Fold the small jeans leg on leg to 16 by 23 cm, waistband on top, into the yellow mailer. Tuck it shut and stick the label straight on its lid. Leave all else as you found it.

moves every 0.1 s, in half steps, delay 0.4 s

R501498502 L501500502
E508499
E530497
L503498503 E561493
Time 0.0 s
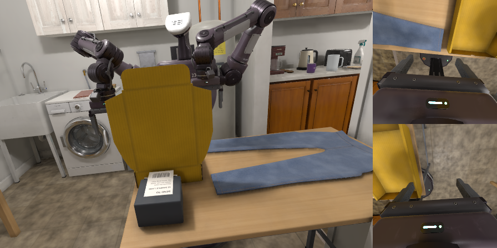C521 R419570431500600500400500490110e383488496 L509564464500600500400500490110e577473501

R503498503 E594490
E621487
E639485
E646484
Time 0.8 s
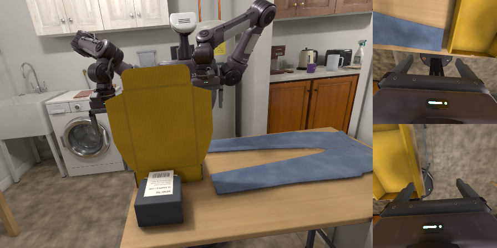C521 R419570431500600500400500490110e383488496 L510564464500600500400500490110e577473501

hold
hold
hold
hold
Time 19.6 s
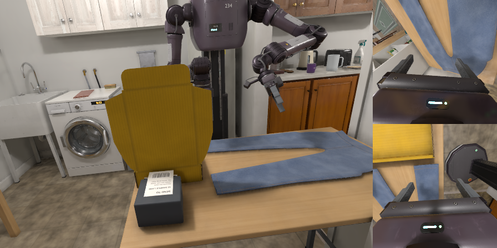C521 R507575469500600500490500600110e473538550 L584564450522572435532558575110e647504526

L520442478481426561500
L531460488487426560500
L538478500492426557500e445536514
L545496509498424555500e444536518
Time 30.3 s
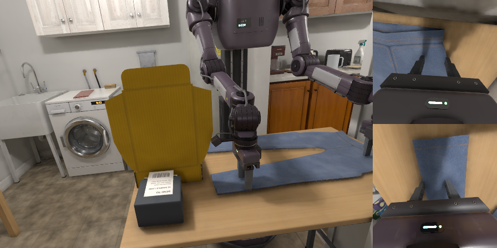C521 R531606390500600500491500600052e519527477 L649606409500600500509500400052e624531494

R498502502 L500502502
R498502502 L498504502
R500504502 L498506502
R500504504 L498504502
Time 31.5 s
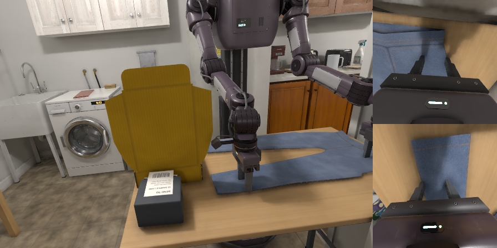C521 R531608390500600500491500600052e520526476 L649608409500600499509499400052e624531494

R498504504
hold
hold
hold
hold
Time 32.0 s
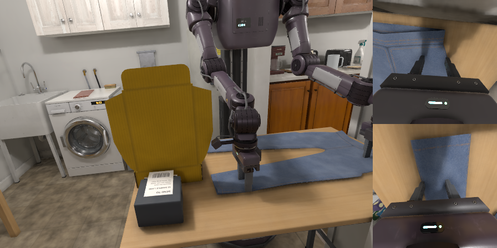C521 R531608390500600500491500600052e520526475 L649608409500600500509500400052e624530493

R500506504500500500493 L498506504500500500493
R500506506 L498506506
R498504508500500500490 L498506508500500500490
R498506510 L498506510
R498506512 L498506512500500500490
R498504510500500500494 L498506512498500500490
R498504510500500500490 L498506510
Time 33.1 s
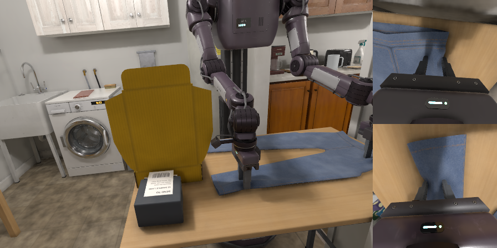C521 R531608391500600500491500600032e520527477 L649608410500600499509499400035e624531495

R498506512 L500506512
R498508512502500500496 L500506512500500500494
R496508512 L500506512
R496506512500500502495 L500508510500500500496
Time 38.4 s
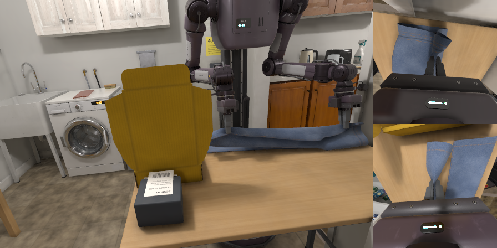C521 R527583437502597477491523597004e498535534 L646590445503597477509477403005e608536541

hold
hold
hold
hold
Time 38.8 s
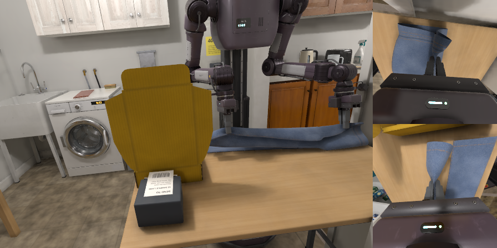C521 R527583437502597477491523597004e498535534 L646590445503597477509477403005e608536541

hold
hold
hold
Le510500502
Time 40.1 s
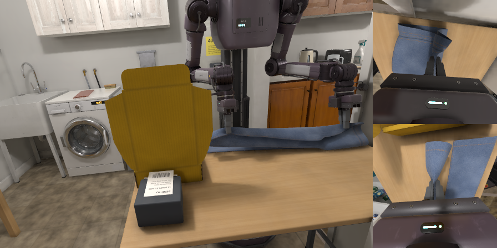C521 R527583437502597477491523597004e498535534 L646590445503597477509477403005e612536542

R495530546466500498500e515440590 L498522534468500498500e515460582
R498536536468500496500 L500524524468498498500e507462566
R498536528470500496500 L498526520468500498500
R496536526470500498500 L498526520472500496500
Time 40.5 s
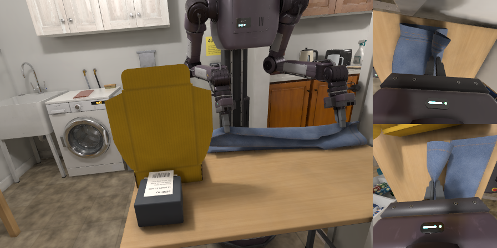C521 R527585444503592462491539592004e500528551 L645591450504592461509461408005e613532555

R496532524474500498500 L498522516476500496500
R498528518480500498500 L498518512480500498500
R498522510488500498500 L500516510488498500500
R498518506 L500512506
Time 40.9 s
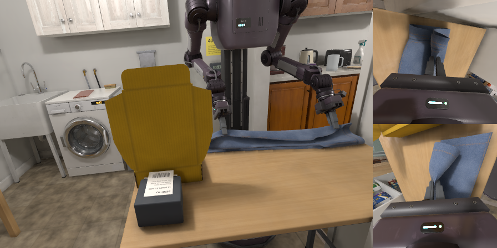C521 R526592453506581441492559580004e501517567 L645596456505580441508440420005e614524569

R498510504 L500506502498500500500
L500502500
hold
hold
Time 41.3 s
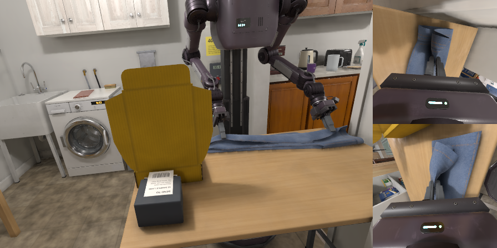C521 R526599457507571430493571570004e499513569 L645601459507571430507430429005e611522572

hold
hold
R500500498
R500502496 L500500498
hold
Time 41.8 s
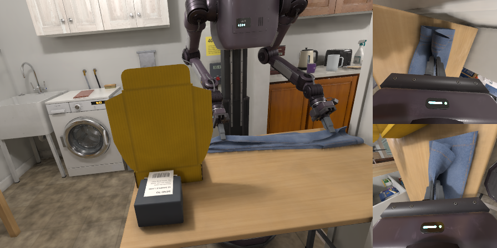C521 R526600458507571430493571570004e499514569 L645602460506571429507429430005e611522572

hold
hold
R498498500498500500510 L500498500500500500510
hold
hold
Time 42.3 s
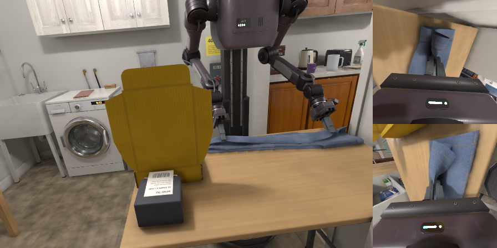C521 R526600457507571430493571571004e499514569 L645602459506571429507429430005e612522572

hold
L498500500500500500497
hold
hold
L500498500500500500496
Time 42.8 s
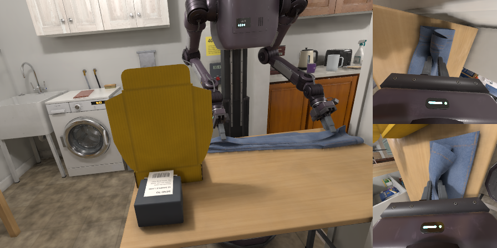C521 R526600457507570429493571570014e499514569 L645602459506571430507429430015e612522572

hold
L500500500500500498503
hold
hold
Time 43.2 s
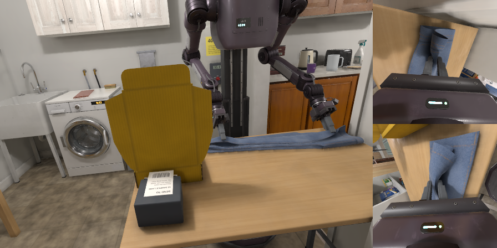C521 R526600457507570429493571570014e499514569 L645602459506571430507429430011e612522572

hold
hold
hold
hold
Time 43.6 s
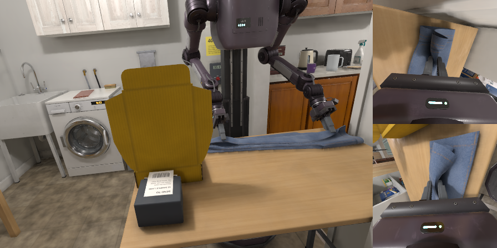C521 R526600457507570429493571570014e499514569 L645602459507571430507429430011e611522572

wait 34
R500498502500500500514 L500498502500500500514
L500496502
R500496500500500500528 L500496500500500500528
R500494500 L500494500
R500492504500500500511 L498492504500500500509
R498488512 L498488512
R498484520 L498484518
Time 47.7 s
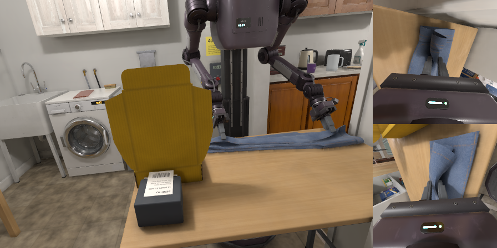C521 R526600457507570429493571570018e499514569 L645602459507571430507429430021e611522572

R498480526 L498478526
R498476530500500500505 L496474530498500500505
R496470530 L496470530
R496464528500500500503 L498466530500500500503
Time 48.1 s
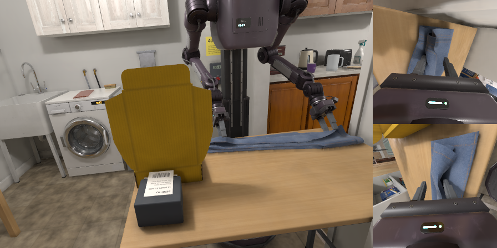C521 R526598458507570429493571570044e499512570 L645600460507571430507429430044e611521573

R498460528 L498460530
R498466524 L498466524
R498482512 L498482510
hold
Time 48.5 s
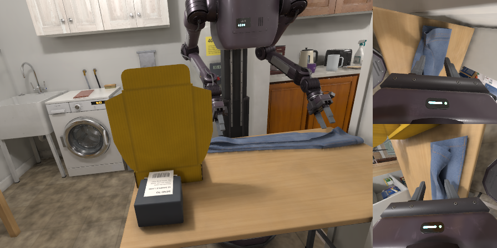C521 R525593465507570429493571570049e498506575 L644594467507570429507429430049e609515579

hold
L500502498
hold
hold
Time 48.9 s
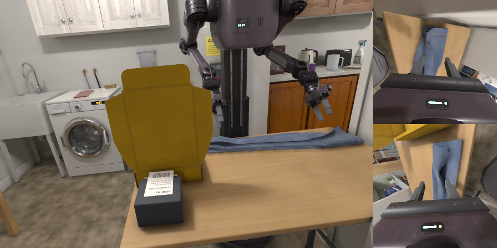C521 R524586470507570429493571570052e496499580 L643588472507570429507429430052e607510583

L500500500
L500502500
hold
hold
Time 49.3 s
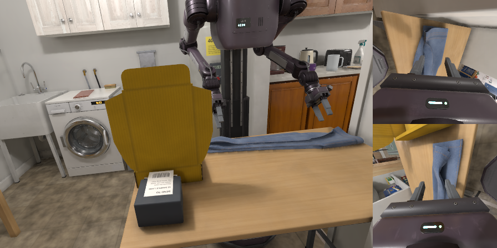C521 R524586469507570429493571570052e496499579 L643588471507570429507429430052e607510583

hold
R510502488506486506505 L482500486506514496505
R518502476510472512510 L464502474512528490510
R520502472512468516500 L460502467514532488500
R520504472512468516515e472538468 L460502467516532488514
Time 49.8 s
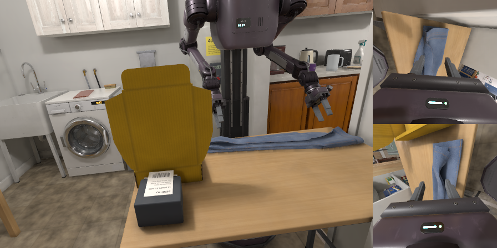C521 R524586469507570429493571570052e496499579 L643588471507570429507429430052e607510583

R520504474512468514500 L462502471516532488500
R518504478514468514505 L464504474514532488511
R516504480514468514500 L464504476514532488500
R516504480512468514504 L466504478514532488505
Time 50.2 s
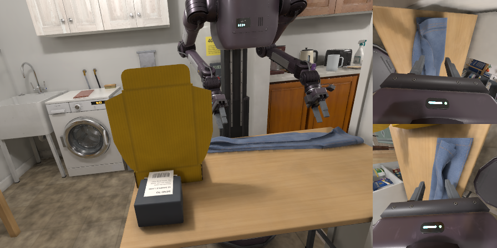C521 R528587466512575435476566572054e493504576 L638589467500575434491434425052e612513581

R514506480512468514500 L470504478514532488500
R514506482512468514505 L472504480516532488504
R514504484512468514500 L472504482516532488500e535530452
R512506486512468514505 L474504482514532488505
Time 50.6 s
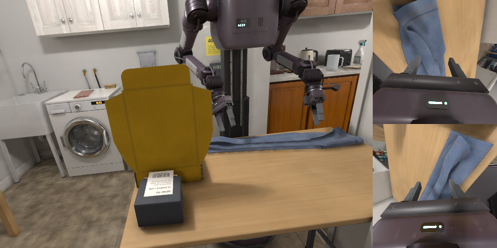C521 R532588460518583447452555569072e488512567 L629589461492583444466445423072e620519576

R510506486512468514500 L476504484514532488500
R510506488514468514505 L476502486514532490505
R510506490514468514500 L480504488514532490500
R508506490512468514505 L482504490514532488505
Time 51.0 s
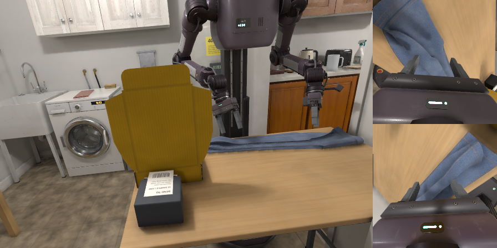C521 R535589456520589459431542558081e485520558 L623591456488589457444458429081e628526567

R506508494512468514500 L482504492516532488500
R506508494512468514505 L484504492516532488505
R504506496512468514500 L488504494514532488500
R502506496512468514504 L490506496514532488505
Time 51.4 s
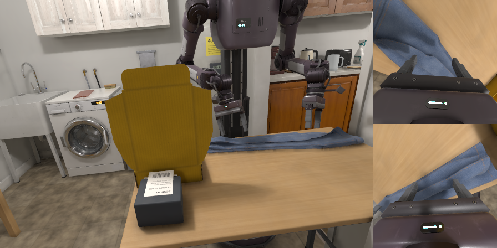C521 R537590453518595473414528542091e490527549 L618592452487594470424471441091e629532554

R502508498512470514500 L492506498514532488500
R502508498512470514505 L494504498514532488504
R500508500512468514500 L498504500514532488500e466502466
R498510500512470514500 L500506502514530488500
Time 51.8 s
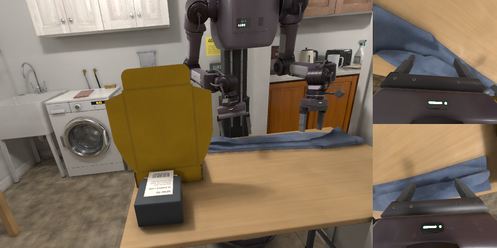C521 R538592451512598485404515522101e498533541 L615593450491598484410485460101e623537541

R498514502508482508500 L500512502508518492500
R498520502 L500518500
R500528500 L502526500500500500500
R500534500 L500534502
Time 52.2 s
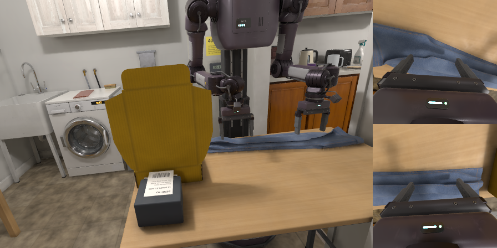C521 R539594450504600496400504498110e503536533 L614594449497600496402496482110e615538532

R500538500 L500540502
R500536500 L500538500
R498522502 L500524500
hold
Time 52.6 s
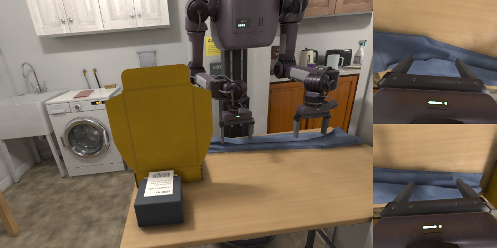C521 R538599450500600500400500490110e502536529 L614598449500600500400500490110e620538530

R500500502
hold
hold
hold
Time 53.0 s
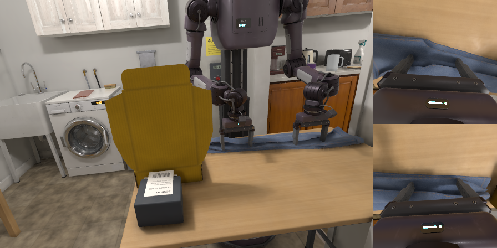C521 R538606450500600500400500491110e498537526 L615606449500600500400500490110e631537529

R500498502 L500498502
R502498502
hold
L498498502
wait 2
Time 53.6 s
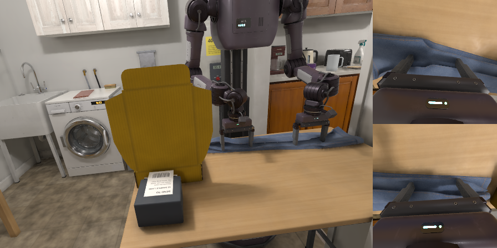C521 R539606450500600500400500491110e498537526 L614606449500600500401500490110e631537529

R498498510 L500498512
R498498518 L498498522
R498500522 L498498526
R498500520 L498500526
R498498520 L498500524
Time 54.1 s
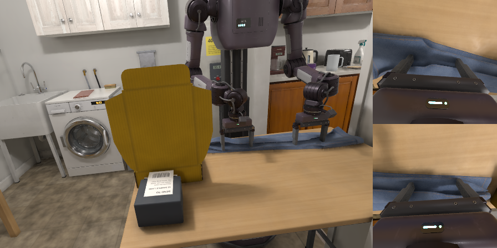C521 R539606450500600500400500491110e498537526 L614606449500600500401500490110e631537529

R498500520 L498500526
R498500520 L498498524
R496498520 L498498526
R498498522 L498498526
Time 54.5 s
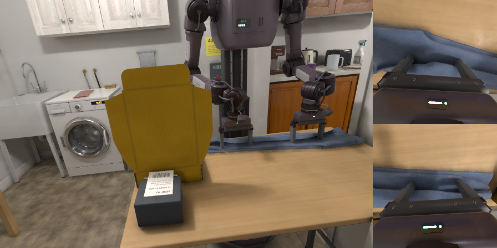C521 R538606454500600500400500491110e496536529 L614606454500600500401500490110e632537533

R498500522500498500500 L496500526
R498500522 L496500524
R498498520 L498500526
R498498520 L498498526
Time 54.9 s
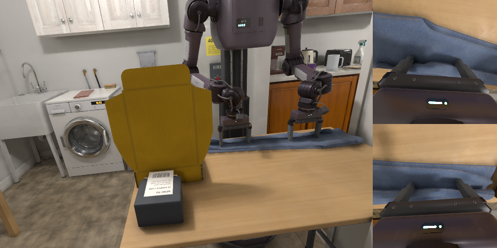C521 R538606458500600500400500491110e493535532 L613606459500600500400500490110e633536538

R496500522 L498500526
R496500524 L498500526
R498498522 L498500526
R500498522 L498498526
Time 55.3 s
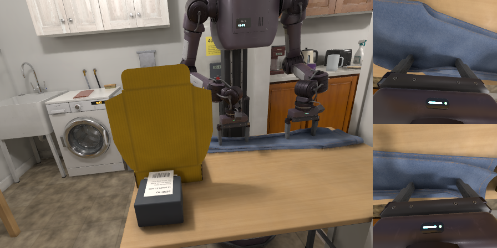C521 R537606462500600500401500490110e491533535 L613606464500600500400500490110e635535543

R498498522 L498498526
R498498522 L498500526
R498498524 L498500526
R498498526 L498498526
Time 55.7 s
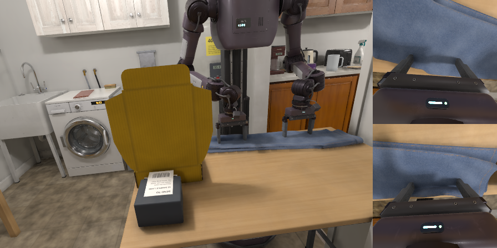C521 R537606467500600500401500490110e488532537 L612606470500600500400500490110e638533547

R498498524 L498496526
R496498524 L496498526
R498498524 L498498524
Re486496494 L498498516
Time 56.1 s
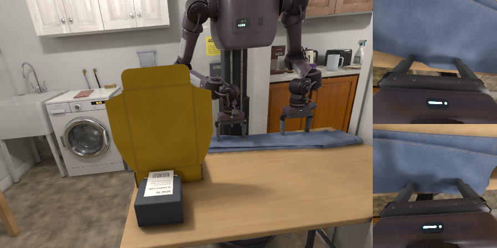C521 R536606472500600500401500490110e484530539 L612606475500600500401500490110e641531551

R500500506
hold
hold
R492488492 L508490488
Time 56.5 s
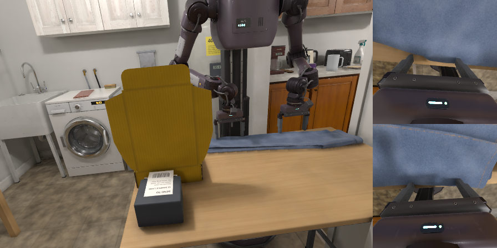C521 R536605477500600500401500490110e480527541 L611605481500600500400500490110e645528555

R484476484500502502500 L514480476500502500500
R480474482 L514480472
R478480482500502500500 L514484470
R478486480 L516488470502500500500
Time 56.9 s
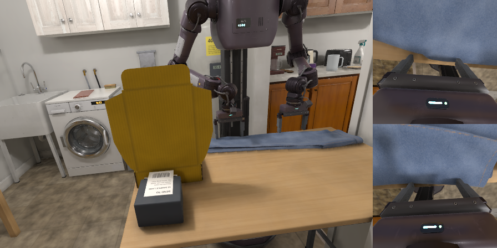C521 R536605477500600500401500490110e479527540 L611605481500600500400500490110e645528555

R480492478500502500500 L516494470
R478498476500504500500 L516498466500500500500
R474504472 L519502462
R472510470500502502500 L521506460
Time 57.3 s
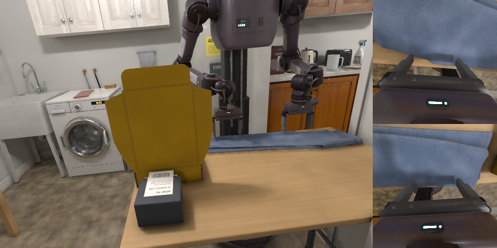C521 R532601473500600500400500491110e486528545 L614601475500600500400500491110e634532553

R474512470500504502500 L519508462
R480512476 L514510470
R486514482500502500500 L510510478
R492514490 L504512488
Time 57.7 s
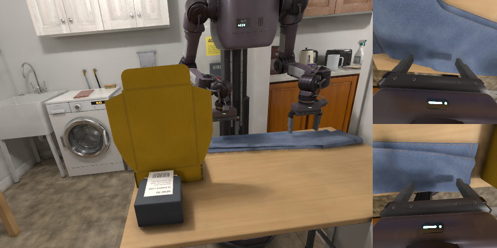C521 R527600467500600500400500493110e493530545 L618601467500600501400500491110e625535546

R498512496 L502512496
R500508500 L502506498
L500502500
hold
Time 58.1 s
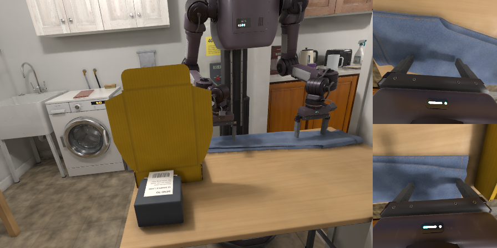C521 R522603461499600501400499495110e495532541 L622604460500600501400500491110e627537540

hold
hold
R498500502
L500500502
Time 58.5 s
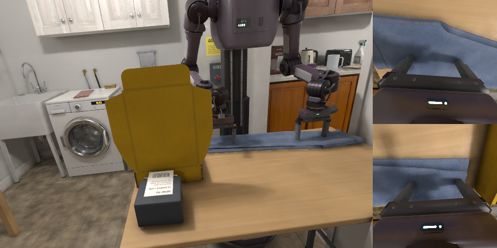C521 R522605460499600501400499495110e494532540 L622605459500600501400500491110e630536539

R500500502
hold
L500500502
R500500502
L498502502
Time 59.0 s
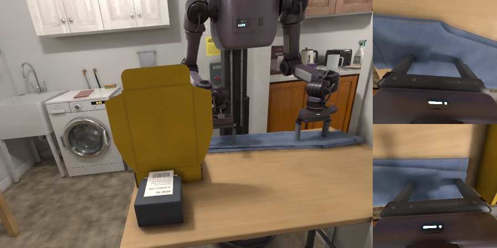C521 R522605460499600501400499495110e494532540 L622606459500600501400500491110e631536539

hold
R500500500
L500500500
R500500502
hold
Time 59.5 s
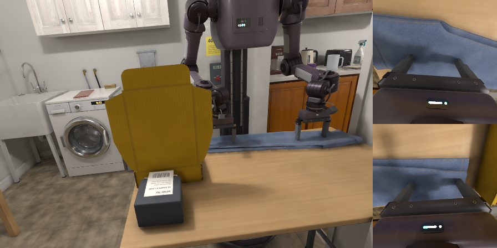C521 R522606461499600501400499495110e494532540 L622606459500600501400500491110e631536539

hold
hold
R500504502498502498500 L500502502
R500508502 L500506502498498500500
R500506502
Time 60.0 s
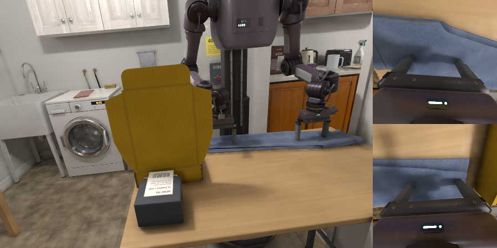C521 R522606460499600501400499495110e494532540 L622606459500600501400500491110e632536539

hold
hold
hold
hold
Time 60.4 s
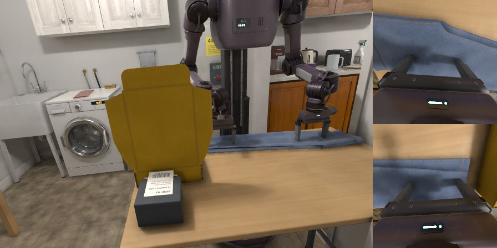C521 R522607460500600500400500496110e492532540 L622607459500600500400500490110e633536539

hold
R500500498500498500500 L500500500
R500502496500496500500 L500500496
R500502494500496500500 L500502494
R500500494498496500500 L500502494
R500500494498496500500 L500502494
R500502492500496500500 L500502496
R502502492500496500500 L500502496
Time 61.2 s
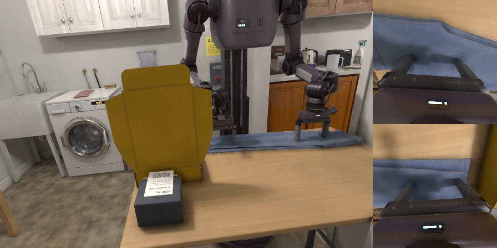C521 R522607460500600500400500495110e493532539 L622607459500600500400500490110e633536539

R502500494500496500500 L502502496
L500500496
hold
L500502500
